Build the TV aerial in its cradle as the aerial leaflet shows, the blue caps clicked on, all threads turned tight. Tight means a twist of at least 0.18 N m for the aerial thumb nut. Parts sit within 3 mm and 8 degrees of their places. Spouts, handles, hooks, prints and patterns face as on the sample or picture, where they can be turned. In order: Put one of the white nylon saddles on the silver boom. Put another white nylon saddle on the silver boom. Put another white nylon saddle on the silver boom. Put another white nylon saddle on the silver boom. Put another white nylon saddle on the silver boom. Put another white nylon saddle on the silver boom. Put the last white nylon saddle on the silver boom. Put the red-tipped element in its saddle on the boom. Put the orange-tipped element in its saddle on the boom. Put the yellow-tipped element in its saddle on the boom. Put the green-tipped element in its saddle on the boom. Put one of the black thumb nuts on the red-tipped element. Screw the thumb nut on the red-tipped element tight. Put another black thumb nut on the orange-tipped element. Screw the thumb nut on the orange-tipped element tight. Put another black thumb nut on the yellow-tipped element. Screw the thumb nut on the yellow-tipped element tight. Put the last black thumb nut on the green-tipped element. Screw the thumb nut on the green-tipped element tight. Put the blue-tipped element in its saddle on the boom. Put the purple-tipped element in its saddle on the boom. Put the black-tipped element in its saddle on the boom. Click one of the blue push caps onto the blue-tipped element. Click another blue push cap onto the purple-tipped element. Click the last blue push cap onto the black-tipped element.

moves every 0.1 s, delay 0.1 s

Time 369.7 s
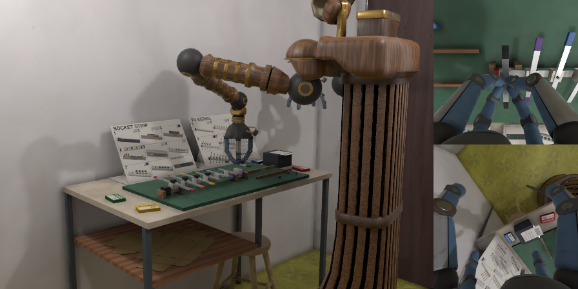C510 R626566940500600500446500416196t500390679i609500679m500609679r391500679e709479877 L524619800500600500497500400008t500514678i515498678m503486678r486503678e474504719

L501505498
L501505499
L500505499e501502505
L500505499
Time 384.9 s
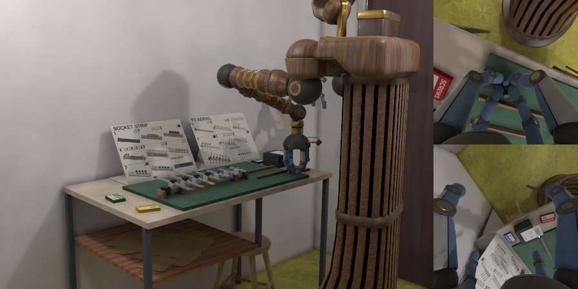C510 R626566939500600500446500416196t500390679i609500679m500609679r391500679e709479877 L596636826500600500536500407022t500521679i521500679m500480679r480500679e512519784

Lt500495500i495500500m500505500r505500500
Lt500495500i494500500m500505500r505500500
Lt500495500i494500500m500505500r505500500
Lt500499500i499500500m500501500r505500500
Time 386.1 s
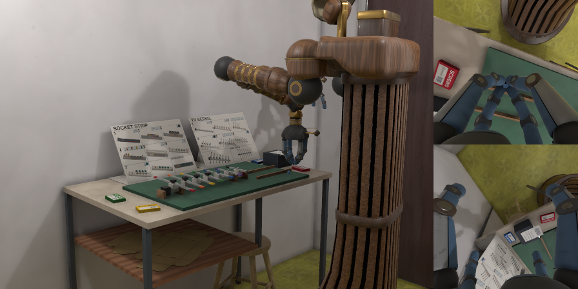C510 R626566940500600500446500416196t500390679i609500679m500609679r391500679e709479877 L593624825500600500532500405010t500514679i514500679m500485679r485500679e509511780

L460477482500506500500t500493496i490500494m501510494r509500495e471482466
L455485480499505500500m501511494r510499494e469487462
L453491479499505500500e471490461
L453496479499506500500e473493460
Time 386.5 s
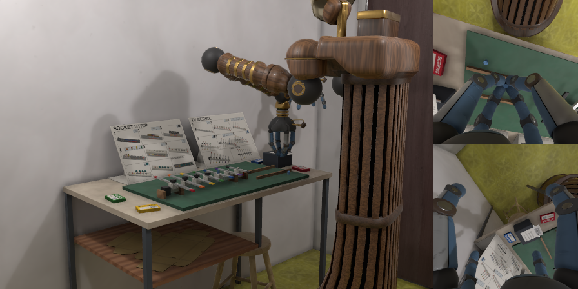C510 R626566939500600500446500416196t500390679i609500679m500609679r391500679e709479877 L574612817500600501523501403009t500514679i514500679m500486679r486500678e496502764

L453498479500506500500i489500494r509500495e475496459
L453499478500505501500e477496458
L453500478500505501500e480495458
L453501479499506500500e482497458
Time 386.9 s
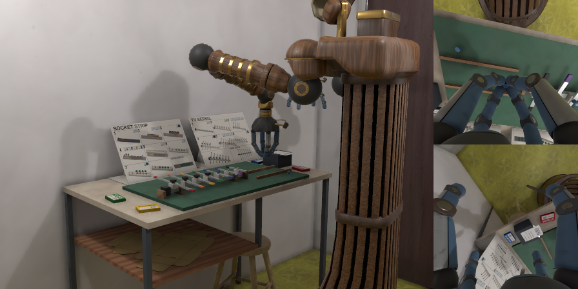C510 R626566939500600500446500416196t500390679i609500679m500609679r391500679e709479877 L556611809500600501515501401009t500514679i514500679m500486679r486500678e484499744

L453500479499506500500e484497458
L453501479500505501500e486498458
L453503479500505501500e489500460
L454506479500505501500e491502462
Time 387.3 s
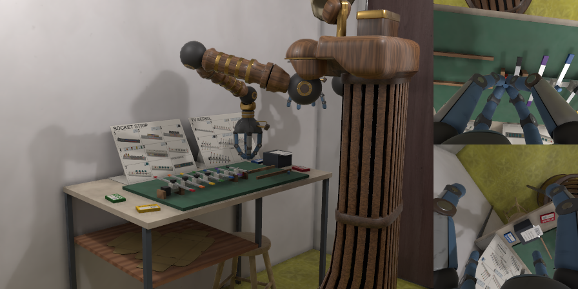C510 R626566939500600500446500416196t500390679i609500679m500609679r391500679e709479877 L532612798500600500505500400009t500514679i514500679m500486679r486500678e477497724

L458507481500505501500e493503467
L465508484500504500500e495504474
L475508488500503500500
L484506492500502501500
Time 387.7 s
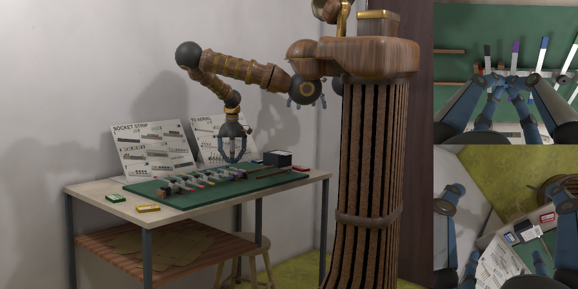C510 R626566939500600500446500416196t500390679i609500679m500609679r391500679e709479877 L515616791501600500498500400009t500514679i514500679m500486679r486500678e474498708

L492503495
hold
hold
hold
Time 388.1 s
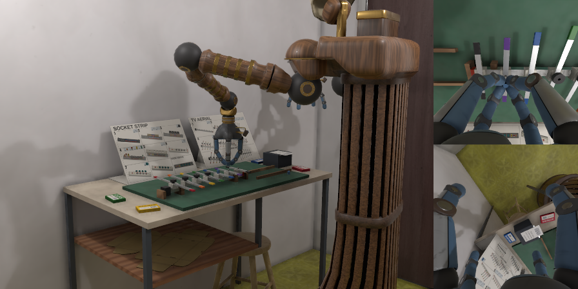C510 R626566939500600500446500416196t500390679i609500679m500609679r391500679e709479877 L512617789500600500497500400009t500514679i514500679m500486679r486500678e473499704

L500500499
L500502499
L501504499
L501505499i489501494m500511494r509499495
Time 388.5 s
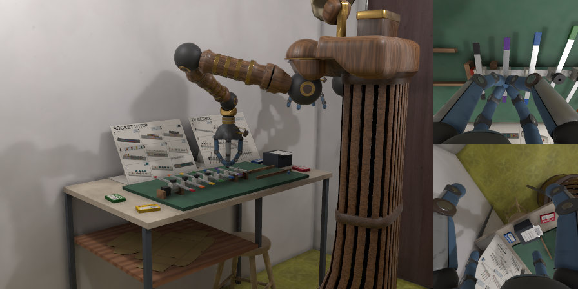C510 R626566939500600500446500416196t500390679i609500679m500609679r391500679e709479877 L512618789500600500497500400009t500514679i514500679m500486679r486500678e473499705

L501505499
L501505499
L500505498
L500505498
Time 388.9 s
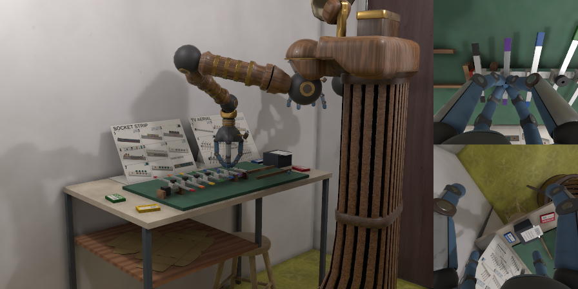C510 R626566939500600500446500416196t500390679i609500679m500609679r391500679e709479877 L512620789500600500497500400009t500514679i514500679m500486679r486500678e473501705

L500505499
L500505499
L500504498
L501502498
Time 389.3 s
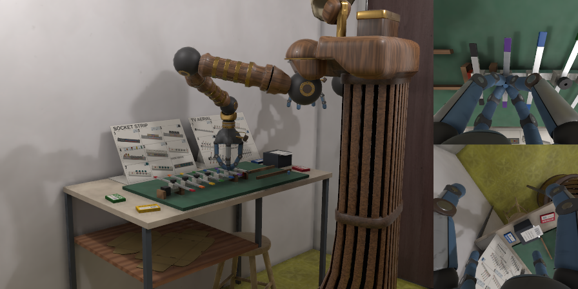C510 R626566939500600500446500416196t500390679i609500679m500609679r391500679e709479877 L512623789500600500497500400009t500514679i514500679m500486679r486500678e472503706

hold
hold
L500500499t500490495i485500492m500515492r513499493
L500501499t500481488i473500481m500528481r525499483
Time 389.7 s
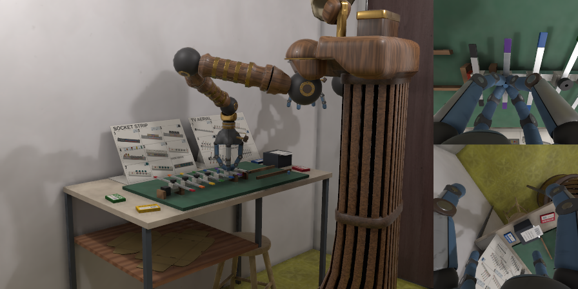C510 R626566939500600500446500416196t500390679i609500679m500609679r391500679e709479877 L512623789500600500497500400009t500514679i514500679m500486679r486500678e472504706

L500502499t500472480i460500468m500540468r538499470e500500503
L500503498t500471479i460500467m500541466r539499469e501501505
L500504498
L500505499
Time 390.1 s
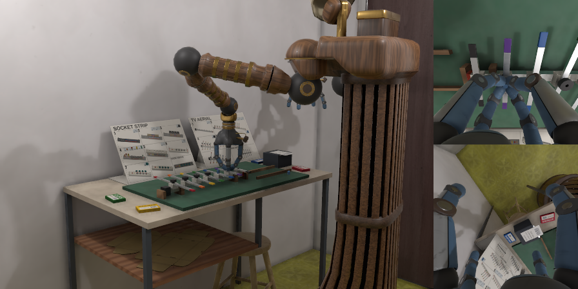C510 R627566939500600500446500416196t500390679i609500679m500609679r391500679e709479877 L512624789500600500497500400007t500513678i513500678m500486678r487500677e472503706

L500507499i461500468m500540467
L500508498
hold
Lm500540468r539500469
hold
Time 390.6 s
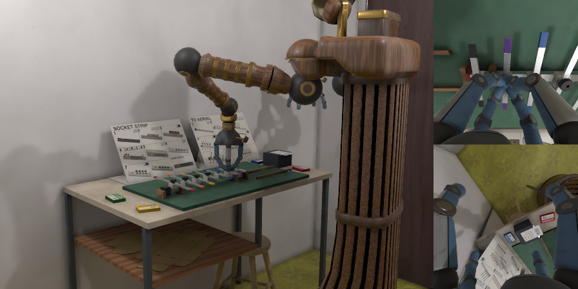C510 R627566939500600500446500416196t500390679i609500679m500609679r391500679e709479877 L512624789500600500497500400007t500513678i513500677m500487678r487500677e472504706

hold
L500503498t500485491i478500486m500522486r522500486
L500499498t500501500i499500500m500501500r501500500
L500499498i501500500m500499500r499500500
Lt500501499i501500499m500499499r499500499
Lt500501499i501500499m500499499r499500499
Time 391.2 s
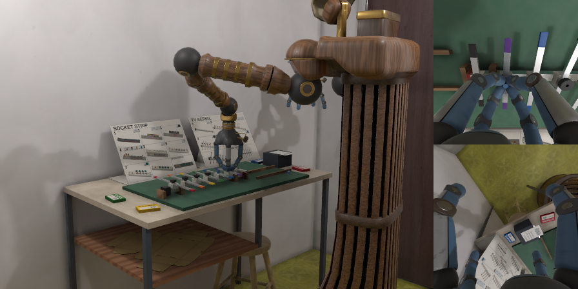C510 R626566940500600500446500416196t500390679i609500679m500609679r391500679e709479877 L512624789500600500497500400011t500515679i515500679m500485679r485500678e472504706

Lt500502499i501500499m500498499r498500499
L501499499t500508500i507500500m500493500r492500500
L501498499t500507501i509500500m500492500r492500501
L500491499t500505501i506500501m500494501r494500501
